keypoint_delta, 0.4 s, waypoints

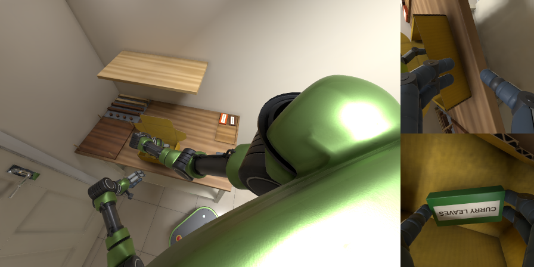R -267 880 444, -4 99 14, -96 1 -29, 90, tips 0 -54 146, 12 52 146, -12 52 147. L -344 847 257, 50 61 61, -48 79 -39, 33, tips 0 26 146, 12 -25 147, -12 -25 147. Base. Head -37 56. Camera 919, 0 83 55, 100 0 0

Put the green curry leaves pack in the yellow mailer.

R501515500484502495513500502t500509501i500493500m500493500 L500500500502496501498503498t500500500i500500500m500500500
